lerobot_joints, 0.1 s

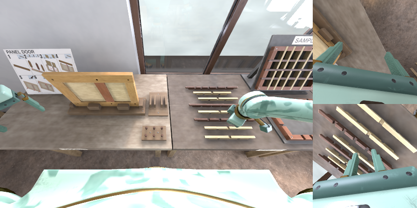R joints 95 74 -122 127 74 -86 43, 370 -388 126, 23 -27 -93, -69 63 -35, 33. L joints 109 102 -101 119 127 -115 100, 302 496 263, 0 0 -100, -71 70 -1, 108. Torso joints 385. Base. Head 0 55. Camera 122 0 611, 57 0 -82, 0 -100 0
{"right_j1.pos": 95.4, "right_j2.pos": 74.0, "right_j3.pos": -122.2, "right_j4.pos": 127.0, "right_j5.pos": 73.7, "right_j6.pos": -85.9, "right_j7.pos": 42.8, "right_grip.pos": 30, "left_j1.pos": 108.8, "left_j2.pos": 101.8, "left_j3.pos": -100.6, "left_j4.pos": 118.5, "left_j5.pos": 127.1, "left_j6.pos": -114.8, "left_j7.pos": 100.2, "left_grip.pos": 98, "t1.pos": 385.4, "forward.pos": 0.0, "left.pos": 0.0, "turn_left.pos": 0.0, "pan.pos": 0.1, "tilt.pos": 55.1}

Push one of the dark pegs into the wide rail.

{"right_j1.pos": 95.4, "right_j2.pos": 69.1, "right_j3.pos": -121.5, "right_j4.pos": 120.5, "right_j5.pos": 85.3, "right_j6.pos": -88.4, "right_j7.pos": 43.5, "right_grip.pos": 30, "left_j1.pos": 108.8, "left_j2.pos": 101.8, "left_j3.pos": -100.7, "left_j4.pos": 118.5, "left_j5.pos": 127.0, "left_j6.pos": -114.7, "left_j7.pos": 100.2, "left_grip.pos": 98, "t1.pos": 385.6, "forward.pos": 0.0, "left.pos": 0.0, "turn_left.pos": 0.0, "pan.pos": 0.1, "tilt.pos": 55.0}
